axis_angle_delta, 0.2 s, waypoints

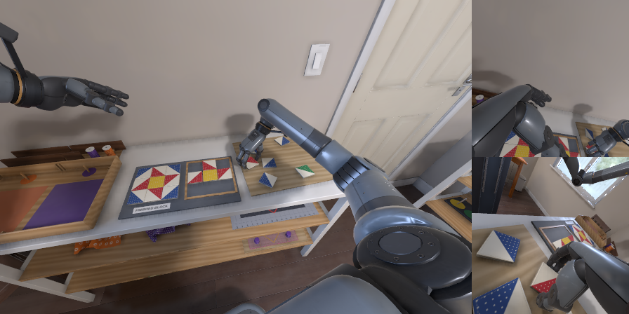R 580 -294 24, 3 1 -100, -20 98 0, 54, tips 17 13 124, 27 83 125, 6 82 124, -13 40 65. L 607 78 338, -7 -81 -58, -99 -3 17, 96, tips 17 13 122, 29 -106 124, 6 -107 125, -18 -107 121. Camera 126 -32 530, 68 -29 -68, -39 -92 0

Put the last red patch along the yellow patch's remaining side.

right position: 0.0 -0.1 0.4; rotation: -0.93 -0.34 -0.11 0.4; gripper: 3.7; thumb: 0.0 0.5 0.0; index: 0.0 -0.5 0.0; middle: 0.0 -0.3 0.0; ring: 0.0 0.0 -0.3
left position: 0.0 0.0 0.0; rotation: 0.60 0.61 0.53 0.1
